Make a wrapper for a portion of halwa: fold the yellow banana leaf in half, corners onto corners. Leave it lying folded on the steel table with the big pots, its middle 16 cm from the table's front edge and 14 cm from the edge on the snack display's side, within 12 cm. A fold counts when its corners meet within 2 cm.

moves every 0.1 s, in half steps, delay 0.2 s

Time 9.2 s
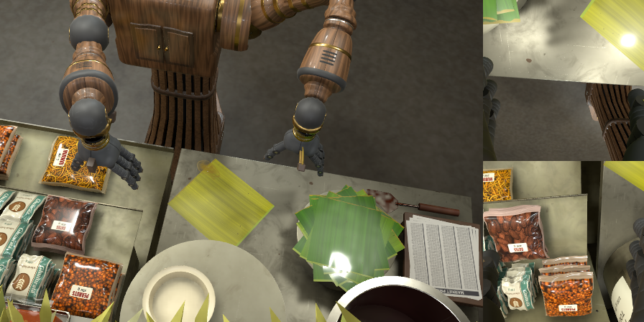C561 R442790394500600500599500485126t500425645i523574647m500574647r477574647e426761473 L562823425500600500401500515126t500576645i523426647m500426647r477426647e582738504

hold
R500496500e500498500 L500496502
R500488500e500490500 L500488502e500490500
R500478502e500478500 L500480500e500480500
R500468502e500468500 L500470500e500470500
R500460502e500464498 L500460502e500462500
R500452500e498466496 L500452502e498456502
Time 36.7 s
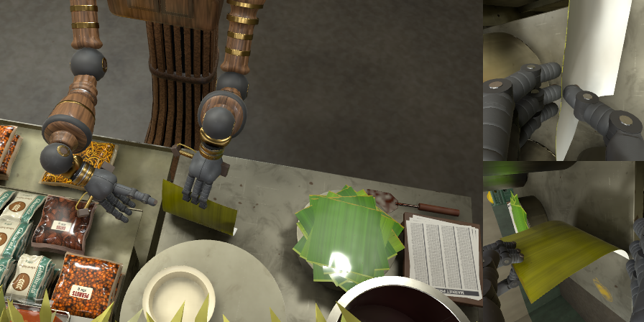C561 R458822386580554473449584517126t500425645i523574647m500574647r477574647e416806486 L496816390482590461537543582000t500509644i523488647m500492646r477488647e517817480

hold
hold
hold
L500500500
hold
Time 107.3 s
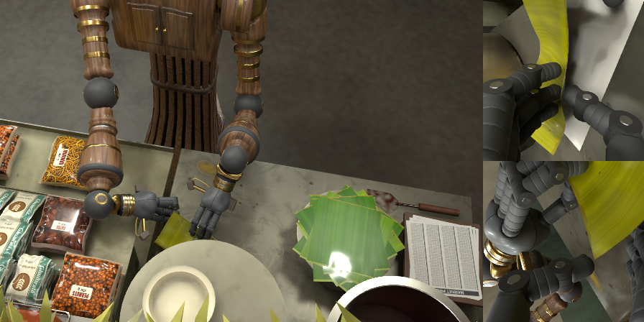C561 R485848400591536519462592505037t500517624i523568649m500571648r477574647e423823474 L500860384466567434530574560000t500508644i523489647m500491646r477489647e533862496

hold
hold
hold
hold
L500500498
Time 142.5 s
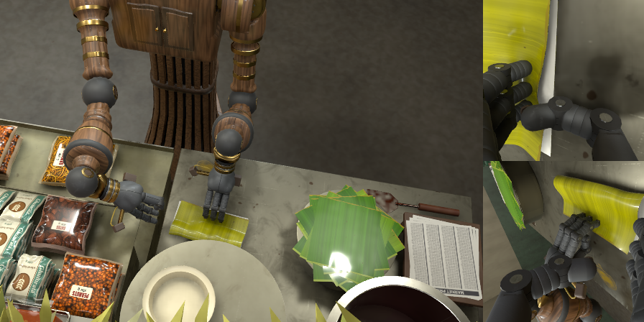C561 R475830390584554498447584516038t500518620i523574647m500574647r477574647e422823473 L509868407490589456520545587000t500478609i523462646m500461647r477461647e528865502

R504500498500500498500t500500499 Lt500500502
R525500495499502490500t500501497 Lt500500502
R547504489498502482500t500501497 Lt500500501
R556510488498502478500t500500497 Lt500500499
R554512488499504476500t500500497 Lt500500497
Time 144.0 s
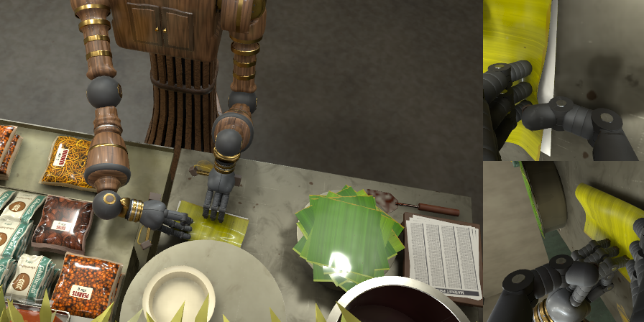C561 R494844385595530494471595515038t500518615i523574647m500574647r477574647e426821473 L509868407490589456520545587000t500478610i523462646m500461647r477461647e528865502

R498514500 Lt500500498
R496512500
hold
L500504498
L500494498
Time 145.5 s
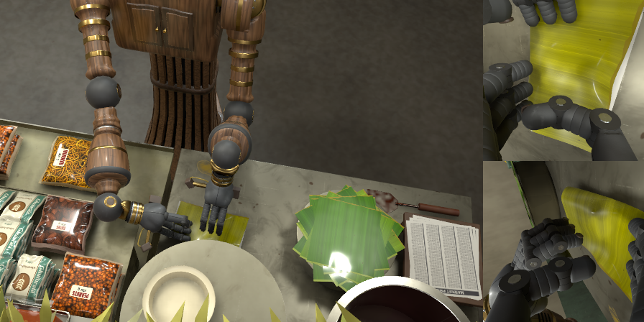C561 R493848385595531494470594515038t500517624i523569648m500572647r477574647e426821473 L508855391491592461521540589000t500478610i523462647m500462647r477462647e524854481

hold
Lt500500501
L498504498
L497516492504500500500t500500502
L497530488506500499500t500500502
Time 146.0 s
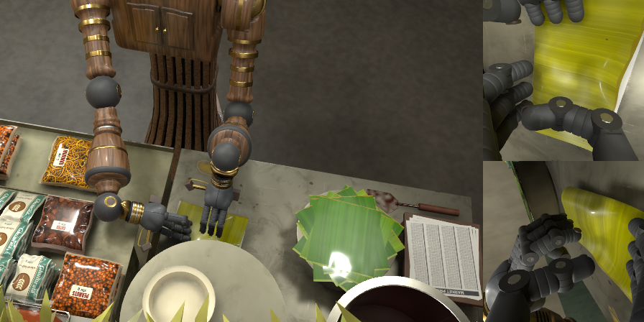C561 R493848385595531494470594515038t500517624i523570648m500572647r477574647e426821473 L508856391491592461521540589000t500478610i523462647m500462647r477462647e524854481

L499534488506500499500t500500501
L499534492506500499500t500500499
L498528496t500500498
L498524498502500500500
L500522500
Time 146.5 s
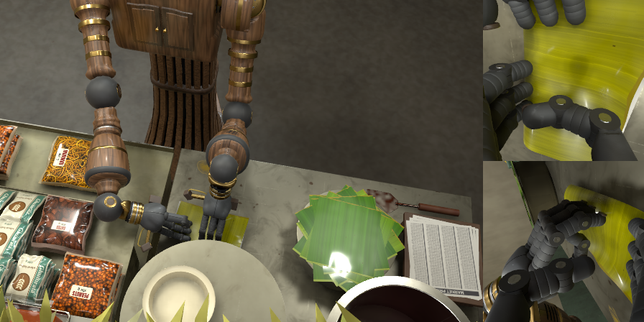C561 R493848385595531494470594515038t500517624i523570648m500572647r477574647e426821473 L507864389492594466521535591000t500478610i523462647m500462647r477462647e523854481

L500516500
L502496500
L508482499500500500500t500500501
L527466493496500500500
L545462493496500502500t500500502
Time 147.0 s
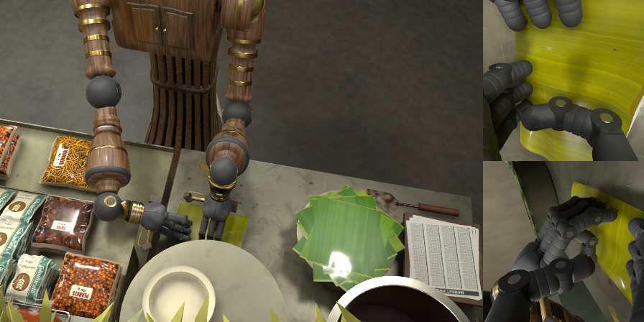C561 R493848385595531494470594515038t500517624i523570648m500573647r477574647e426821473 L509864388492593465521536591000t500478610i523462647m500462647r477462647e524854481

L559472492496500502500
L563486491t500500501
L545504493502500500500t500500499
L521520496504500498500t500500498
L504528496504500498500
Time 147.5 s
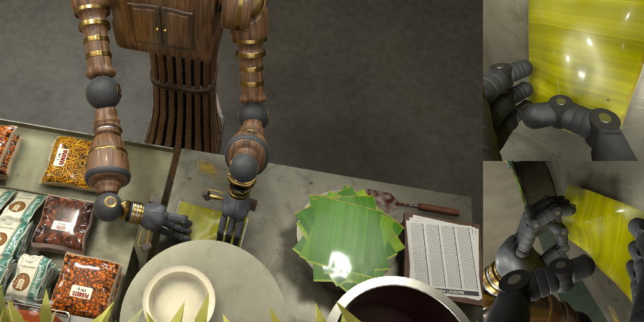C561 R493848385595531494470594514038t500517624i523570648m500573647r477574647e426821473 L522860386491593464521537590000t500478611i523462647m500462647r477462647e538851479

L500528498504500498500
L500526500
L500526500
L500516500t500500501
hold
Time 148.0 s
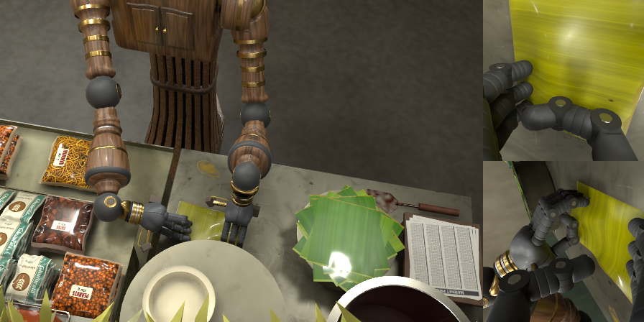C561 R493848385595531494470594514038t500517624i523570648m500573647r477574647e426821473 L523867385492594466522535591000t500478609i523462646m500462647r477462647e538852480

Lt500500501
Lt500500502
Lt500500501
Lt500500499
hold
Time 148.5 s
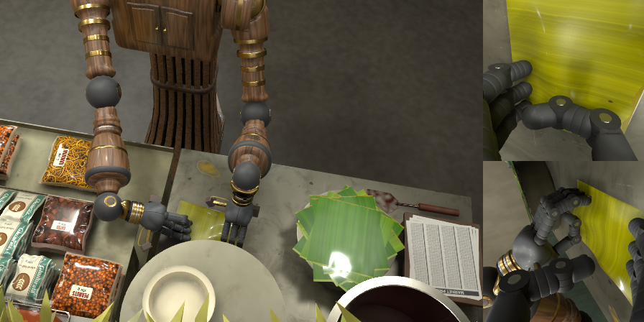C561 R493847385595531494470594514038t500517624i523570648m500573647r477574647e426821473 L523867386492593465522536591000t500478611i523462646m500461647r477461647e538853481

hold
hold
hold
hold
R502496498
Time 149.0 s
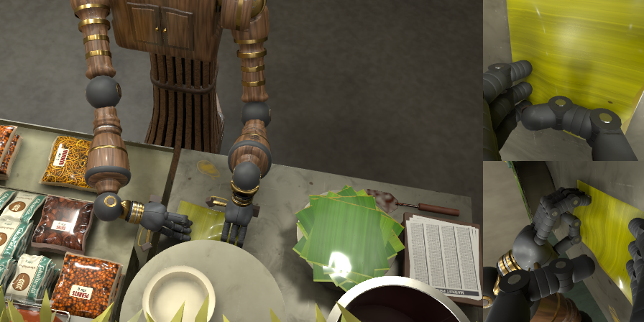C561 R493847385595531494470594514038t500517624i523570648m500573647r477574647e426821473 L523867386492593465521536591000t500478609i523462646m500461647r477461647e538853481

R502488498 Lt500500501
R500482498500500502500 Lt500500502
R498484498500500504500
R500490500
Lt500500499
Lt500500498
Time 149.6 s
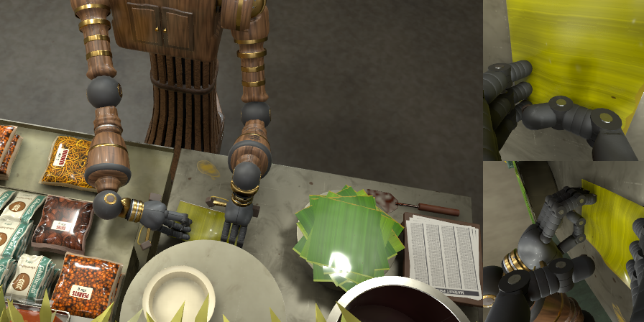C561 R493844385594533494469594514039t500517624i523573647m500574647r477574647e426821473 L523867386492593465522536591000t500478611i523462646m500461647r477461647e538853481

L500500498500500500500
hold
hold
hold
Lt500500501
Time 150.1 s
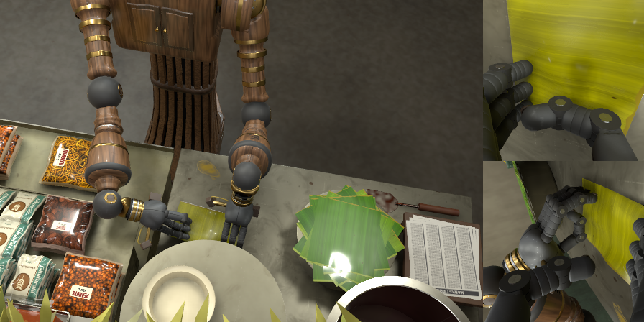C561 R493844385594533494469594515039t500517623i523573647m500574647r477574647e426822473 L523867385492593464521537591000t500478609i523462646m500461647r477462647e538853481

Rt500501499
Rt500500499 Lt500500502
R492492501500500504500t500500499 Lt500500502
R479480504501498510500t500499500 Lt500500501
R471476507503496512500t500500501 Lt500500499
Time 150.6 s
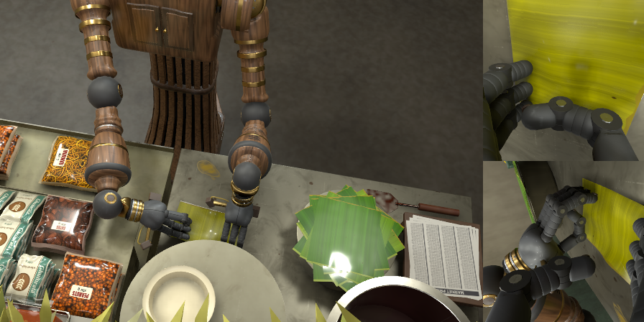C561 R493844385594534494467593514039t500517623i523573647m500574647r477574647e426822473 L523867385492593465521536591000t500478611i523462646m500461647r477462647e538853481

R465478508503496514500t500500501 Lt500500497
R463480510500498516500 Lt500500498
R465478510500498516500t500500499
R475484507503500512500
hold
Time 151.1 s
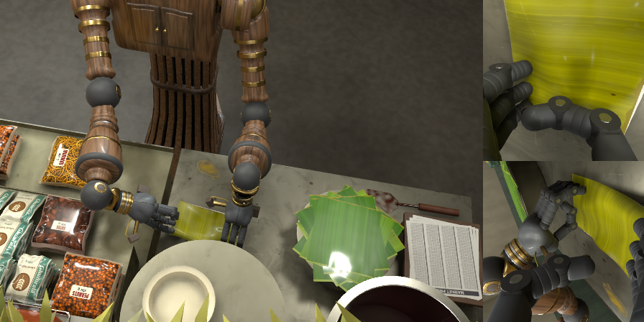C561 R482837388588548497453587515039t500517624i523574647m500574647r477574647e425823474 L523867385492593465521536591000t500478609i523462646m500461647r477462647e538853481

Rt500500501 Lt500500501
Rt500500501
Rt500501500 Lt500500502
Rt500501498 Lt500500502
Rt500501497 Lt500500501
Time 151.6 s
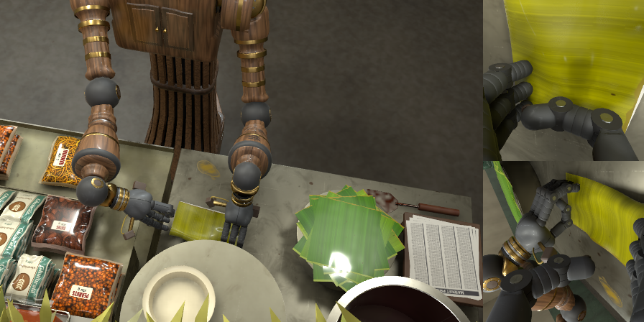C561 R482837388587549497452586516039t500517623i523574647m500574647r477574647e424823474 L523867385492593465521536591000t500478610i523462646m500461647r477462647e538853481

Lt500500499
Rt500500499 Lt500500498
Rt500500499
Rt500500498
Rt500500497
Rt500500497 L500496500502500500500
Rt500500497 L500490500504500498500t500500501
Rt500500497 L500486500
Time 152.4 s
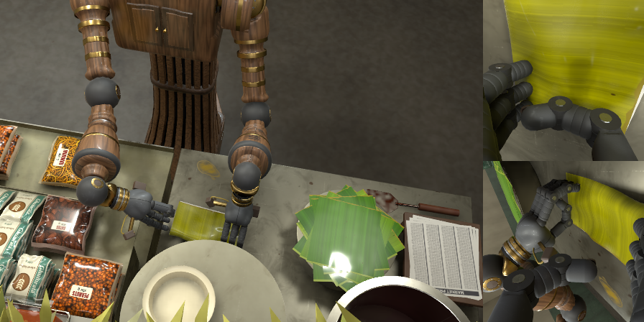C561 R482837388587549497452586516038t500518618i523574647m500574647r477574647e424823474 L523867385492593465521536591000t500478609i523462646m500461647r477462647e538853481

L500484502500500500500t500500502
L500482502
R500498502t500500499 L500482502498500502500t500500501
L498480504496500502500t500500499
L495480506496500500500t500500498
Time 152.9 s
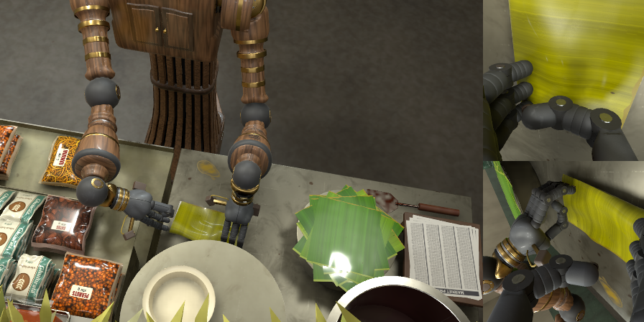C561 R482837388587549497452586516038t500518615i523574647m500574647r477574647e424823474 L523863385492594466522535591000t500478611i523462646m500462647r477462647e538851479

L489476511494500501500
L482474514492500501500
L476478520492500501500
L470482521494500501500
L478488514496500502500t500500501
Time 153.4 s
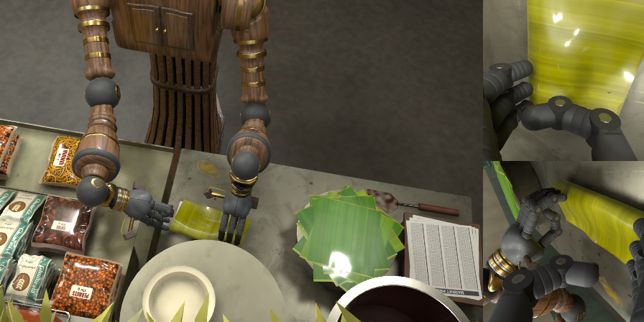C561 R482837388587549497452586516038t500518614i523574647m500574647r477574647e424823474 L520857388491591460521541589000t500478609i523462647m500462647r477462647e536853481

L491496505
Lt500500502
hold
R500498500t500493509i500488502m500488502r500488502 L500498500t500508512i500512500m500513500r500512500
R496478504500498504500t500454530i500478501m500478501r500478501 L499476508498500500500t500546533i500506500m500506500r500506500
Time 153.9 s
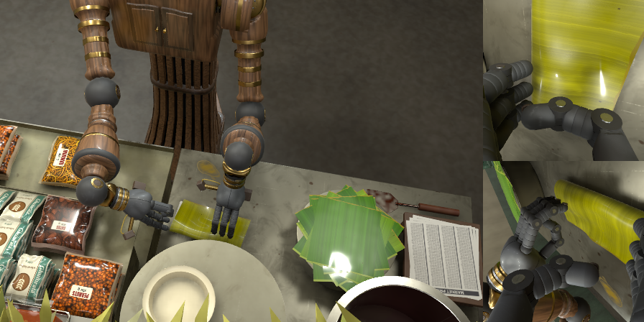C561 R482837388587549497452586516038t500518614i523574647m500574647r477574647e424823474 L516855390490590458521543588000t500478610i523462647m500462647r477462647e534854482

R489456507499498506500t500431530i500489499m500489499r500489499 L500452516494500501500t500561532i500495500m500496500r500496500
R483446510499500508500t500427520i500500498m500500498r500500498 L501440524490500503500t500562522i500482500m500483500r500483500
R479446512501500510500t500452505 L501442532490500503500t500545508i500476500m500476500r500476500
R474448515501500512500t500472497 L500448540490500503500t500537501i500477500m500476500r500476500
R470452517501500512500i500502500m500502500r500502500 L499454546488500503500t500524498i500484499m500483499r500483499
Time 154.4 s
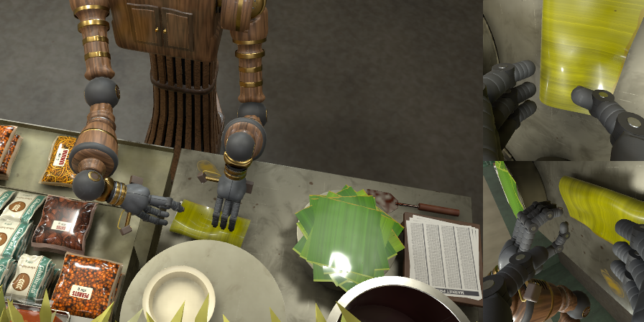C561 R479828389585553497448584515088t500454648i523560647m500560647r477560647e424821473 L516845394489588453520548585058t500533645i523457647m500458647r477458647e536854482

R466458521501498510500t500492498 L499458552488500503500t500515497
R463462522501498510500t500496499 L500462556488500503500
R459468524501500510500 L502468559488500503500
R459470526501500510500 L502474559488500503500t500502500i500499500
R472482519 L502484538
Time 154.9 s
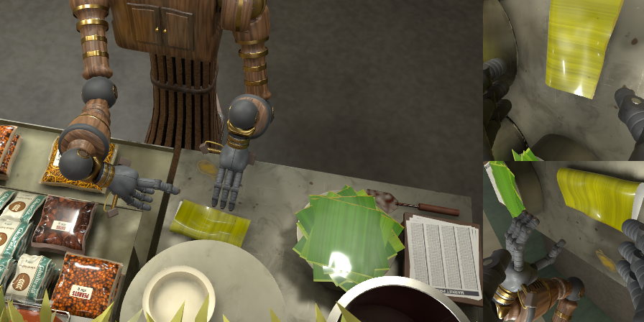C561 R468815395578563498438577516109t500436645i523563647m500563647r477563647e422820472 L516832410487580442518560578108t500563645i523438646m500437647r477437647e544856488

L501494514498500502500
hold
R500500498
hold
hold
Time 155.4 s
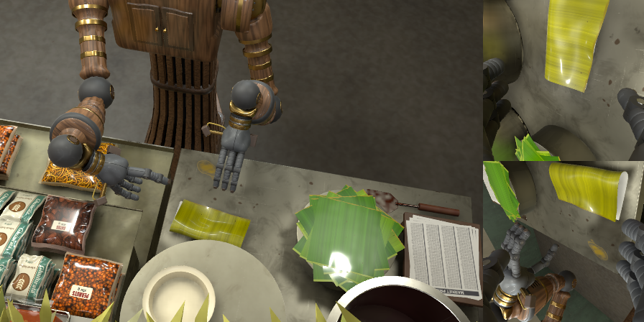C561 R465813397576565498436576516110t500436645i523563647m500563647r477563647e421820472 L516830415486578439518563576110t500565645i523437646m500437647r477437646e548857490

L502498502
R500498502 L502496502
hold
hold
hold
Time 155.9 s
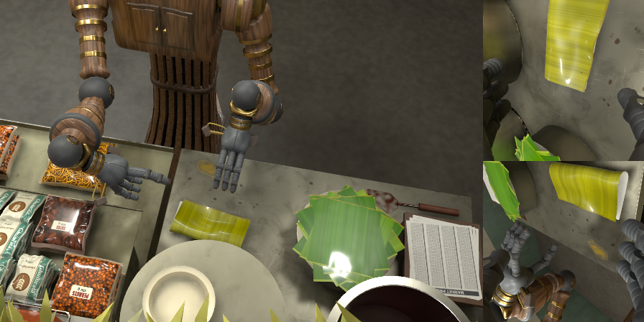C561 R465813398576565498436576516110t500436645i523563647m500563647r477563647e421820472 L517830415486578439518563576110t500565645i523437646m500437647r477437646e548857490

hold
hold
hold
hold
hold
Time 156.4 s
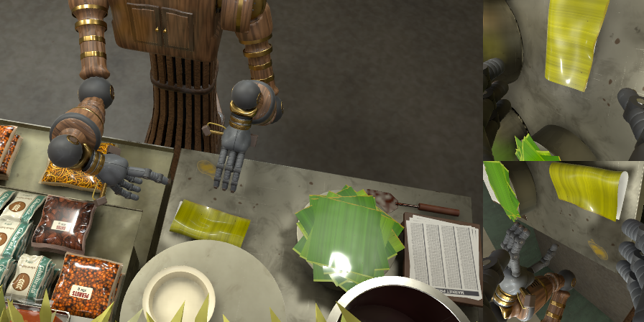C561 R465813398576565498436576516110t500436645i523563647m500563647r477563647e421820472 L517830415486578439518563576110t500565645i523437646m500437647r477437646e548857490

hold
hold
hold
hold
hold
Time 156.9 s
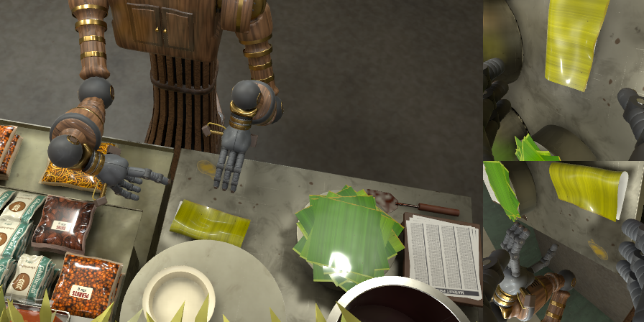C561 R465813398576565498436576516110t500436645i523563647m500563647r477563647e421820472 L517830415486578439518563576110t500565645i523437646m500437647r477437646e548857490

done
